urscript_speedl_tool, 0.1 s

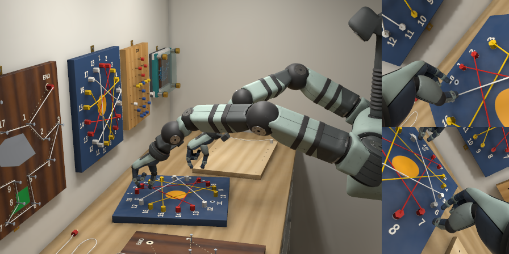R 16 588 1604, 0 100 0, -100 0 6, 13, tips 12 21 105, 13 58 106, 6 37 62, -8 34 55. L -146 591 1441, 0 100 1, 97 0 -23, 13, tips 13 -21 105, 13 -57 105, 5 -36 62, -8 -34 55. Base. Camera 1482, 0 27 96, 100 1 0

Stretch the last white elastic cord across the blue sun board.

speedl(in_tool([-0.001, -0.085, 0.000, 0.00, 0.01, -0.70]), a=5) # right
rq_move(209) # right
set_thumb([0.000, 0.000, 0.000]) # right
set_index([0.000, 0.000, 0.000]) # right
set_middle([0.000, 0.000, 0.000]) # right
set_ring([0.000, 0.000, 0.000]) # right
speedl(in_tool([0.100, 0.014, -0.001, 0.00, 0.00, 0.12]), a=5) # left
rq_move(211) # left
set_thumb([0.000, 0.000, 0.000]) # left
set_index([0.000, 0.000, 0.000]) # left
set_middle([0.000, 0.000, 0.000]) # left
set_ring([0.000, 0.000, 0.000]) # left
set_base([0.000, 0.000, 0.00])
